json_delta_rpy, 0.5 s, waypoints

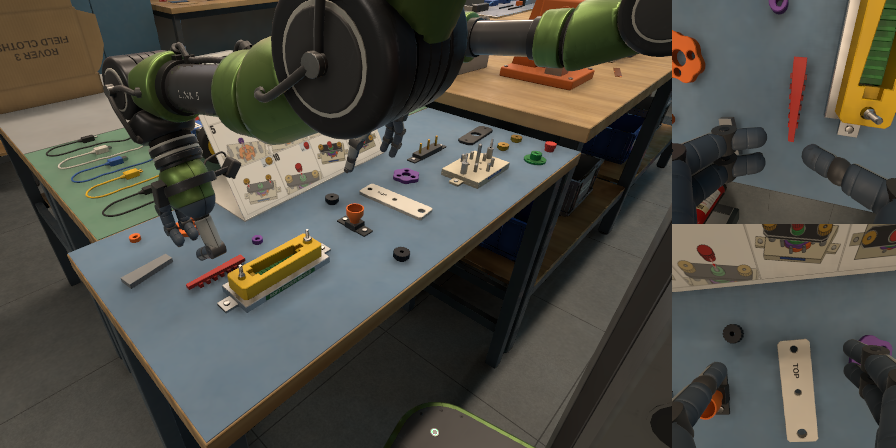R 403 -196 87, 24 1 -97, -15 -99 -5, 105, tips 0 -61 146, 12 60 147, -12 62 147. L 477 183 66, 16 -2 -99, -97 19 -16, 28, tips 0 23 129, 12 -22 131, -12 -22 131. Base. Camera 27 474 449, 47 -68 -56, -83 -56 0

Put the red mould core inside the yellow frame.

{"right": {"position": {"x": -0.1, "y": -0.1, "z": 0.0}, "grip": 0.55, "thumb": {"thumb_x": 0.0, "thumb_y": 16.8, "thumb_z": 0.4}, "index": {"index_x": 0.0, "index_y": -13.2, "index_z": 0.8}, "middle": {"middle_x": 0.0, "middle_y": -12.4, "middle_z": 0.8}}, "left": {"position": {"x": -0.8, "y": -0.2, "z": -56.1}, "rotation": {"roll": 0.8, "pitch": 8.6, "yaw": 0.1}, "thumb": {"thumb_x": 0.0, "thumb_y": 0.0, "thumb_z": 0.1}, "index": {"index_x": 0.0, "index_y": -0.3, "index_z": 0.1}, "middle": {"middle_x": 0.0, "middle_y": -0.3, "middle_z": 0.1}}, "base": {"forward": 0.1, "left": 0.0, "turn_left": 0.0}}
